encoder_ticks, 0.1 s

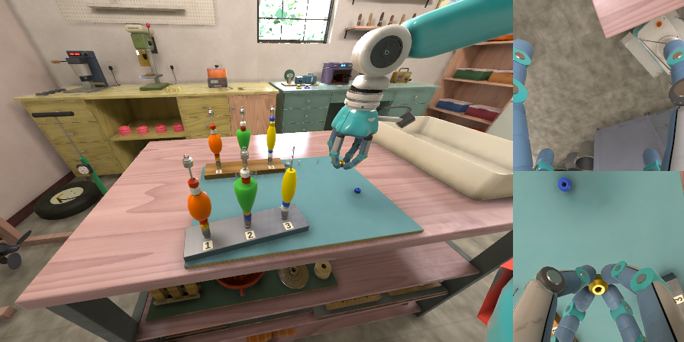R joints 40 86 -60 121 79 -71 -43, 341 -402 128, 0 0 -100, 2 100 0, 12, tips 0 -12 124, 12 0 124, 0 13 124, -14 0 123. L joints 88 60 -59 91 -79 107 -37, 475 258 404, 0 0 -100, 0 -100 0, 126, tips 0 73 123, 73 0 123, 0 -73 123, -73 0 123. Torso joints 588. Base. Head -32 34. Camera 151 -46 341, 70 -43 -57, -52 -85 0
2505,3022,1366,3422,2943,1238,1563,12,0,-12,124,12,0,124,0,13,124,-14,0,123,3054,2730,1377,3088,1153,3263,1628,126,0,73,123,73,0,123,0,-73,123,-73,0,123,588,0,0,2048,1689,2440

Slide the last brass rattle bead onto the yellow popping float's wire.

2567,3000,1393,3483,2976,1158,1639,0,0,-10,123,9,0,123,0,9,123,-12,0,122,3054,2731,1378,3088,1153,3263,1628,126,0,73,123,73,0,123,0,-73,123,-73,0,123,588,0,0,2048,1690,2440
